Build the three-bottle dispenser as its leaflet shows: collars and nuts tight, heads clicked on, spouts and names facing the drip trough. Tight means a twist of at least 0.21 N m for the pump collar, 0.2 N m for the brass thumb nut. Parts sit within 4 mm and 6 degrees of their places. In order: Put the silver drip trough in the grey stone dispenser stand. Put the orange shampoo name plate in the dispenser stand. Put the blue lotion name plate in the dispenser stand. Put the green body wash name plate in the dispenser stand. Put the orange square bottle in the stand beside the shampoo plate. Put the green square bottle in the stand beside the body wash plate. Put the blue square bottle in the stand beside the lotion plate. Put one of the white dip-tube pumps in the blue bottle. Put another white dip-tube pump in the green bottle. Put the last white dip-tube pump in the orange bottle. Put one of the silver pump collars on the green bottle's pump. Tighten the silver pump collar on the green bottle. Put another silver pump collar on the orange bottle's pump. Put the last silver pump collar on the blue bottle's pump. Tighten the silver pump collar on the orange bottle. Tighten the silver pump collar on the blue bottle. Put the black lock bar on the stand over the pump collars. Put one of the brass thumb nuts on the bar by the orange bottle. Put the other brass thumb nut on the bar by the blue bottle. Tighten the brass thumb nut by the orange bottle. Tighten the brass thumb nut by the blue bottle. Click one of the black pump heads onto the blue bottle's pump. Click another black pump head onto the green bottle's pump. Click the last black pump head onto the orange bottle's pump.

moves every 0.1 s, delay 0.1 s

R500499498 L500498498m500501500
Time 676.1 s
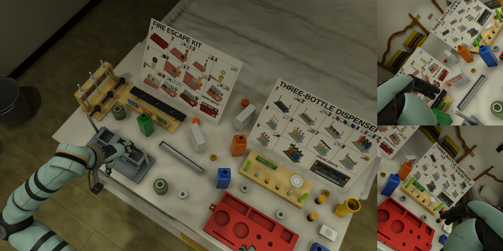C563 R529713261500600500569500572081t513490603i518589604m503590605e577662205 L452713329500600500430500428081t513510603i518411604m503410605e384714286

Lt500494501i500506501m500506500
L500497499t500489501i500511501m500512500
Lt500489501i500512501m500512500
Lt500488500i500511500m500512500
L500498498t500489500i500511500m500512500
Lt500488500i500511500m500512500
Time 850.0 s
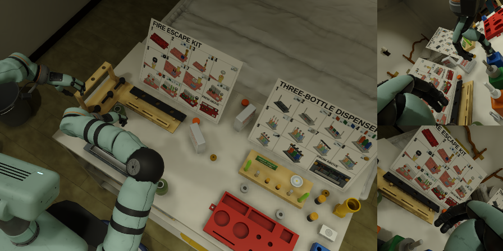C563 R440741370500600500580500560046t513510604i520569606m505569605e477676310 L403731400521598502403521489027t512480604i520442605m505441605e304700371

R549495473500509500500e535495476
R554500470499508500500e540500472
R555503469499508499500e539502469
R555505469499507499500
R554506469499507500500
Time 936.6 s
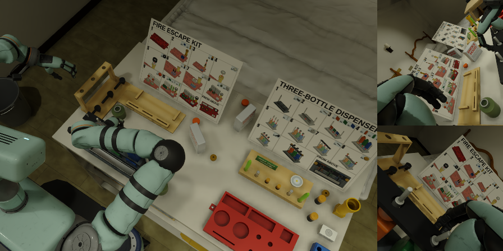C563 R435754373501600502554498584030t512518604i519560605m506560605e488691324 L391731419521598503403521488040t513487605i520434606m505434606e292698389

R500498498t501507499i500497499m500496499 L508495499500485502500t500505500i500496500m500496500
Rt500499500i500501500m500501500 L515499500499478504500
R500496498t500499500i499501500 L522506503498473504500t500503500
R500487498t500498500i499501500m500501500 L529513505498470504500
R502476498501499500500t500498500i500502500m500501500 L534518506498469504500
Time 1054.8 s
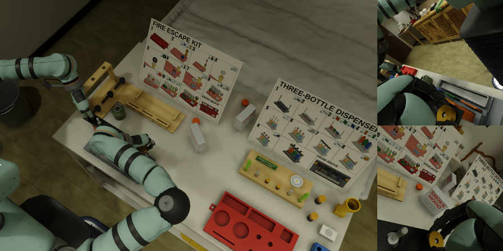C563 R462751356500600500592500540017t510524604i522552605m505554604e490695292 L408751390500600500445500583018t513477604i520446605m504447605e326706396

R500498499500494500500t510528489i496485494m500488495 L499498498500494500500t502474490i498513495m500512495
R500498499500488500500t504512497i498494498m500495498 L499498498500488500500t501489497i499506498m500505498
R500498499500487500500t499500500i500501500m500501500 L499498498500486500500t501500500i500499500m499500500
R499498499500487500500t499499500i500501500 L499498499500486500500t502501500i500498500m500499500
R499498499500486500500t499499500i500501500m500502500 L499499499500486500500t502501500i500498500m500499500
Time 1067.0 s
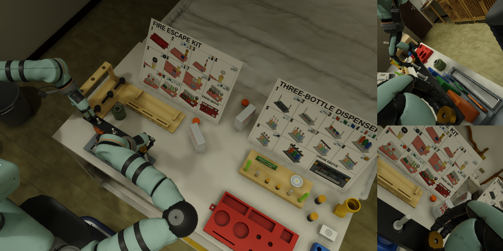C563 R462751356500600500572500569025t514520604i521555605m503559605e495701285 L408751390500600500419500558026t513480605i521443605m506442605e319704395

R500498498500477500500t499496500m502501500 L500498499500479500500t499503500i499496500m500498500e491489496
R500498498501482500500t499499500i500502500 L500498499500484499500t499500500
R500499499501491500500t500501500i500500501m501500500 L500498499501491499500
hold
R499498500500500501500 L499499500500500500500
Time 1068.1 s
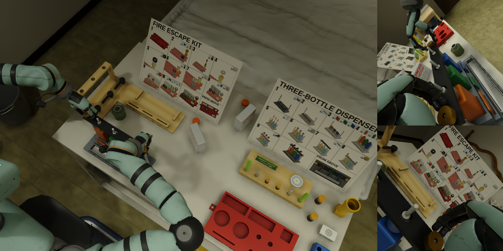C563 R462751356500600500548500588028t513519604i520558606m505559605e499707278 L408751390500600500405500532029t513481604i520440605m506440605e314699393

Rt500501500i500494499m500495500 Lt500501500i500504500m500504500
Rt500499500i500499499m500495500 Li500504500m500504500
R499499499500503500500t501511497i499494498m500496498 L500498498500503500500i500504500m500504500
R499499498500506500500t502523492i498489496m500491495 L500498498500506500500i500505500m500499500
R499498498500508500500t503528490i498486496m499489495 L499499499500509500500i500505500
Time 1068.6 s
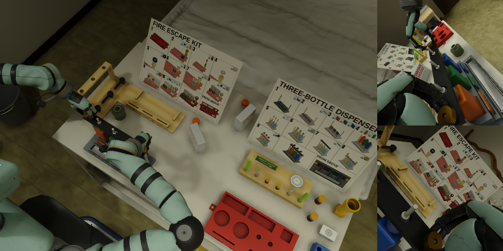C563 R462751356500600500549500587021t513521604i521554605m505554605e499707278 L408751390500600500406500534023t513481604i520446605m506445605e315699393

R499498499500511499500t502521493i498488496m499492496 L499499499500511500500t500498500i499500500m500501500
R499498499500512499500m499491496 L499499499500512500500t501487497i499505498m499507498
R500498499500512500500t504520493i497488496 L499499499500512500500t502477493i498510496m499512496
R500498499500512500500m500492497 L499498499500512500500t501478493i498512495m499511495
R500498499500512500500t506522492i497488496m500491496 L499498499500512500500t501479493i498513495m500511495
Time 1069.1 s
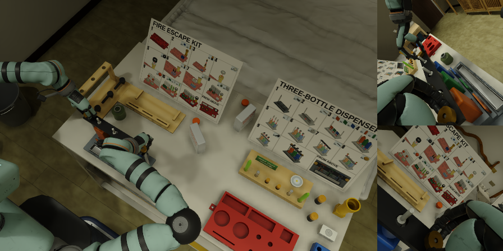C563 R462751356500600500567500574018t510523604i521553605m505554604e496703283 L408751390500600500416500554019t514478604i520447605m505447605e318703394

R500498499500512500500t508525490i497486495m500490495 L499498498501512501500t501478493i498514495m500511495
R500498499500512500500t509528489i497485495m500488495 L499498498501512501500t501475491i498515495m500513495
R500498499500513500500t510529487i497485494 L499498498500512500500t501472489i498517494m499514494
R500498498500513500500t511530487 L499498498500512500500t502470488
R499498498500512499500t513530487m499487494 L499498498500512500500m499514493
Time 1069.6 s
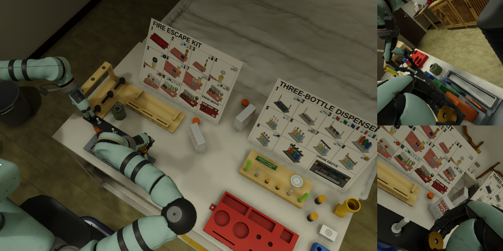C563 R462751356500600500581500558017t507523603i520552605m506554604e494699287 L408751390500600500429500571019t514478604i520447605m505448605e322705395

R500498498500512499500 L499498499500511500500t501471488
R500498498500511500500 L500498498500510500500t500474490i496514495m501513494e511501501
R500498498500508500500t516529487 L500498498501507500500t500472488i496515494m501514493
L499498498501504500500
R500498498500502500500t517530486m498486493 Lt499471488i497516493
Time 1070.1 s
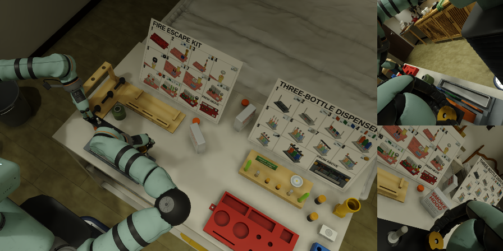C563 R462751356500600500591500542016t505524603i520552605m506554605e490695292 L408751390500600500444500583017t515477604i521448605m505448605e326706396

hold
Rt518530486i497485494
hold
hold
R499498499t518530486m499487494
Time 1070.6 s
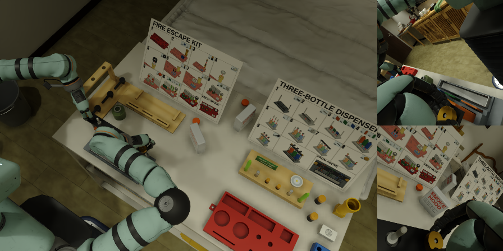C563 R462751356500600500591500541017t507524603i521552605m505554604e490695292 L408751390500600500445500584017t515477604i522449605m505448605e326706396

Lt498471488i496515494
Rt516527489i497486495m499488495 Lt498475490i496513495m500512494
R499498499500496500500t508512497i498494498m500495498 L499498498500495500500t499489497i498505498m500505498
R499498499500491500500t499500500i499500500m501500500 L499498498500490500500t501500500i501500500m500499500
R500498499500488500500t500499500i500501500m501501500 L499499499500487500500t501501500i501499500
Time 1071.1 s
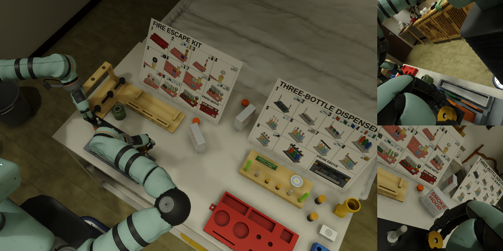C563 R462751356500600500589500546018t507523604i521553605m505554604e491696290 L408751390500600501441500580019t515479604i521448605m505447605e324705396

R500498499500487500500t500498500i500501500m500502500 L499499499500486500500t501501500i500498500m500498500
R499498499500486500500t500498500i500502500m500502500 L500498499500486500500t501501500i500498500m500498500
R499499499500485500500t500496500i500505500m500505500 L500498499500485500500t501503500i500495500m500496500
R500499499500481500500t503495500i500508499m500506500 L500499499500481500500t499505500i499492500m500493500
R500499499500476500500t504496501i499506500m500504501 L499499499500476500500t498504500i498493500m500494500
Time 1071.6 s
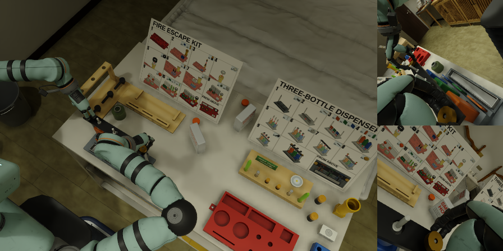C563 R461751356500600500573500569026t507519604i521557605m505558605e496702284 L408751390499600500420499560026t515482605i522444605m505443605e319703395

R500499498500477500500t505498501 L500498499500477499500t498501500i498496500m500497500e489490496
R500498498500482500500 L500498499500482499500t498499500
R500498499500489501500 L499498499500490500500
Rt501501500 L499498499500496500500
hold
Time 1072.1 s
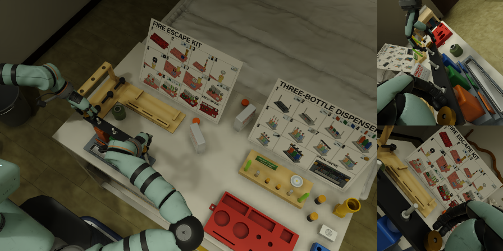C563 R462751356500600500547500588033t512516605i520562605m505561606e499707277 L408751390500600500405500532033t513484605i520438605m505439605e314699393

hold
R499499499t500503500i500498500m500498500 L499499499t500498500i500502500m500502500
Rt500505500i500494500m500494500 Lt500495500i500505500m500505500
Rt500505500 Lt500495500
Rt500505500i500494500m500494500 Lt500495500i500505500m500505500
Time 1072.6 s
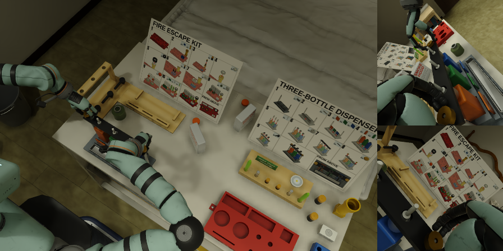C563 R462751356500600500547500588026t512520605i520559606m505558606e499707278 L408751390500600500405500532027t513481605i520441605m505441605e314699393

Rt500502500i500494500m500494500 Lt500495500i500505500m500505500
Rt500499500i500494500m500499500 Lt500501500i500505500m500505500
R500499499501503500500t501507498i499497499m500496498 L500499499500503500500t500501500i500505500m501500500
R499499499501506500500t502520494i498492497m499491496 L500499499500506500500t500493498i499503499m500503498
R499498499500509500500t504531488i498487495m499485493 L499499499500509500500t501480494i498507497m500508496
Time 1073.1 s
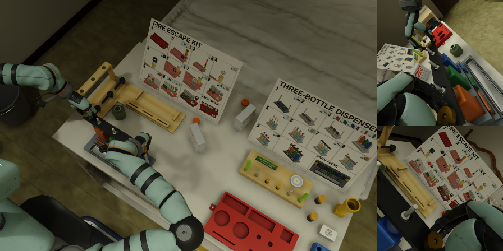C563 R462751356500600501550500587021t512521605i520554606m506555606e499707278 L408751390500600500406500535022t513480605i521447606m505445606e315700393

R499498499500511499500t503525491i498489496m499488495 L499498500500511500500t503470488i498511495m499514494
R500498499500512499500 L500498499500512500500t502476492i499510497m499511496
R500498499500512500500t505526490i497488496m500487494 L500498499500512500500t501478493
R500498499500512500500t507529488i497487495m500485493 L500498499500512500500t499477492i498511497
R500498499500512500500t508530487i497486495 L500498498500512500500i498512496m500511495
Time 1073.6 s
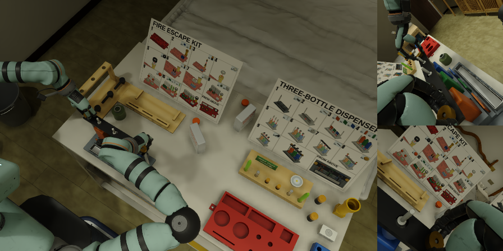C563 R461751356500600500567500574018t509523604i520553605m505554605e497704282 L408751390500600500416500554017t516476604i521447605m504446605e317703394

R500498498500512500500i498486494 L500498498500512500500t498476491m500512495
R500498499500512500500 L500499498500512500500t498473489i498514495m500513494
R500498499500513500500 L500498498501512500500t498470487i497515494m500514494e512502502
R500498498500513500500t512530487 L500498498501512500500t497470487
R500498499500512500500 L500498498500512500500
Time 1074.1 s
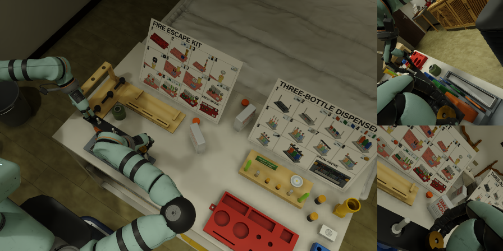C563 R461751356500600500583500556016t506524604i521552605m506554605e494699288 L408751390500600500430500572016t517476604i520447605m504447605e322705395

R500498499500512500500 L500498499500512500500t496471486m501513494
R500497499500510500500t515530486m499484492 L500498499500510500500
R500498499500507500500 L500498498500508500500t494471487
R500498499500504500500
Rt517530486i496487495m497484492
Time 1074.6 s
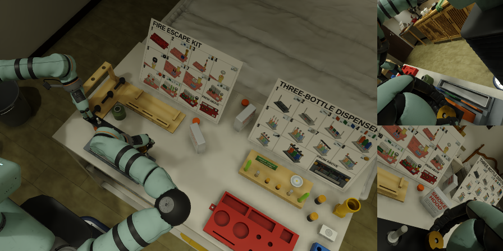C563 R462751356500600500591500541016t505525603i521552604m508554605e490695292 L408751390500600500444500583016t518476604i519447605m504448605e326706396

R499497499500501500500
Rt518530486 Lt492471486
hold
R500498499500500500500t514524491i498489496m499488494 Lt497478492i499512496m500510496
R500498499500495500500t506508498i499496499m500496498 L500498498500495500500t497492498i500504499m500503499
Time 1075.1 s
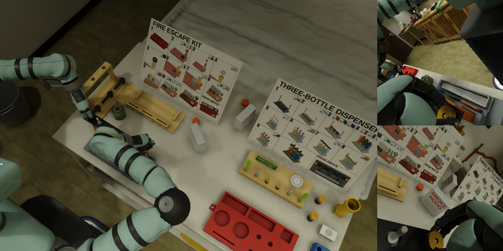C563 R462751356500600500591500542016t505525603i520552605m506554605e490695292 L408751390500600500444500583016t517476604i519447605m504447605e326706396

R499498499500490500500t500499500i500501500m500501500 L500498498500489500500t501500500i500499500m500499500
R499498499500488500500t500499500m500501500 L500498499501487500500t500501500i499498500
R500498498500488500500t500499500i500502500m500502500 L500499499500487500500t501501500i499497500m500498500
R500498498500493500500t500498500i500502500m500502500 L499499499500486500500t500501500i500497500m500498500e493494498
R500498499500498500500t502494500i500506500m500505500e502506499 L499499499500484500500t500504500i500495500m500494500
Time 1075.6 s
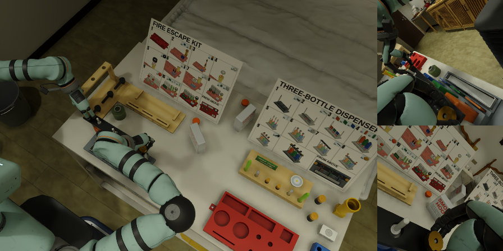C563 R462751356500600500581500558021t505522604i520555605m506556605e493699288 L408751390500600500428500569022t518479605i519445605m504445605e322705395

Rt505493500i500508500m500505500e501508502 L499498499500480500500t497506500i500495500m501493500
Rt506496501i500505500 L500499499500476500500t496504500i500496500
Rt505499501 L500498500500478499500
L500497499500484499500t497500500i501499500
Rt502501500 L499498498500491500500
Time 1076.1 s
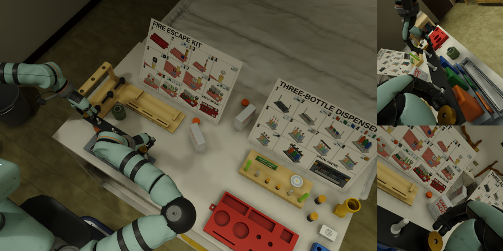C563 R462751356500600500581500559033t511516604i520562605m506562605e494700288 L408751390500600500407500537033t514484605i519439605m505438605e315700393

hold
hold
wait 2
L500499499t500496500i500503500m501503500
Lt500494500i500505500m501505500
Lt500494500m500505500
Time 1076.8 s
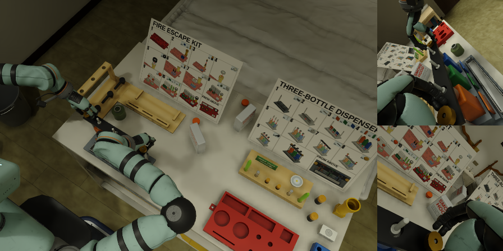C563 R462751356500600500581500559032t512517604i520562605m506562605e494700288 L408751390500600500405500532030t513482605i520440605m505439605e314699393

Lt500494500i500505500m500505500
Lt500500499i500505500m500505500
Li500505500m500505500
L500498499500503500500t500492498i499503499m500503499
L499498499500506500500t502479494i498507497m499507496
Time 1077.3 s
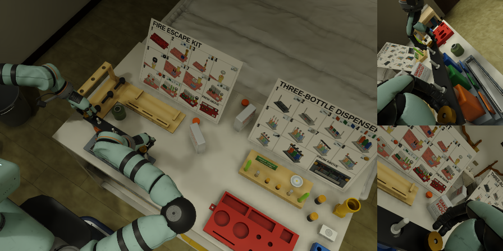C563 R462751356500600500581500559032t512517604i520562605m506562605e494700288 L408751390500600500406500534022t513480604i520446606m506445606e315700393

L499499499500509500500t503468488i498512495m499512494
L499499499500511500500t503467486i498515494m499514493
L500498498500512500500t503469487
L501498498501512500500
L501498498501512500500t501473489i497514496m501512495
